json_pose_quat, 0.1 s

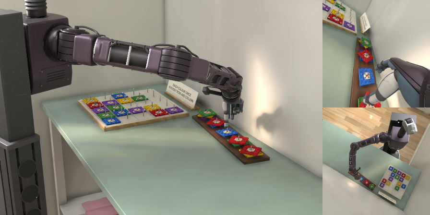R 525 -390 78, -1 1 -100, 88 48 0, 69, tips 13 -2 104, 20 80 105, 5 80 106, -8 33 55, -18 32 50. Base. Camera -774 -1384 717, 66 67 -34, 71 -70 -1
{"arm": {"position": [0.525, -0.390, 0.078], "rotation": [0.007, -0.509, -0.861, -0.003], "gripper": 0.069, "thumb": [0.013, -0.002, 0.104], "index": [0.020, 0.080, 0.105], "middle": [0.005, 0.080, 0.106], "ring": [-0.008, 0.033, 0.055], "little": [-0.018, 0.032, 0.050]}, "base": [0.000, 0.000, 0.000]}

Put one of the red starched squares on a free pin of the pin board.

{"arm": {"position": [0.521, -0.434, 0.073], "rotation": [0.003, -0.543, -0.840, 0.000], "thumb": [0.013, -0.001, 0.104], "index": [0.019, 0.080, 0.105]}}
